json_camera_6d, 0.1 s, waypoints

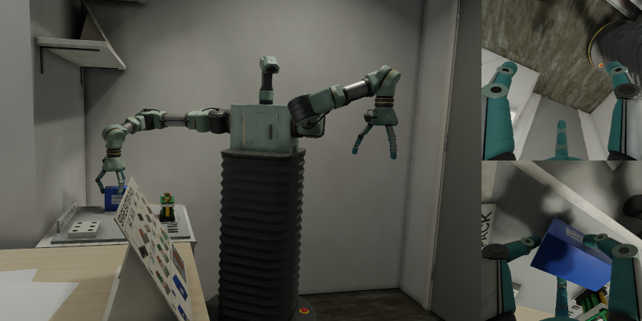R -543 131 1722, -3 99 13, 98 0 22, 74, tips 0 -44 145, 40 23 145, -38 22 144. L 466 -28 1337, -3 99 13, -93 -7 35, 142, tips 0 82 147, 71 -41 147, -71 -41 147. Base. Camera 470, 3 -99 -13
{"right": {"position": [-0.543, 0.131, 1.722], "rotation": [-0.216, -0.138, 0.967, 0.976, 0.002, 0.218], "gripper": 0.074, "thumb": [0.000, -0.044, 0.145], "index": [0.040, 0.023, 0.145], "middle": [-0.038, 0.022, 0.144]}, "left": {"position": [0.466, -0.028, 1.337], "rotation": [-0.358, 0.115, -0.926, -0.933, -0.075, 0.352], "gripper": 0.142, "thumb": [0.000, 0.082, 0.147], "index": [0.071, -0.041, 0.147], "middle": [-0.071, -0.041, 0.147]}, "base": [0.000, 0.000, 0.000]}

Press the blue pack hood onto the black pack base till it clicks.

{"right": {"position": [-0.543, 0.132, 1.722], "rotation": [-0.221, -0.133, 0.966, 0.975, -0.006, 0.223], "gripper": 0.051, "thumb": [0.000, -0.033, 0.143], "index": [0.026, 0.015, 0.143], "middle": [-0.025, 0.015, 0.141]}, "left": {"position": [0.467, -0.027, 1.337], "rotation": [-0.358, 0.115, -0.927, -0.933, -0.077, 0.351], "gripper": 0.142, "thumb": [0.000, 0.082, 0.147], "index": [0.071, -0.041, 0.147], "middle": [-0.071, -0.041, 0.147]}, "base": [0.000, 0.000, 0.000]}
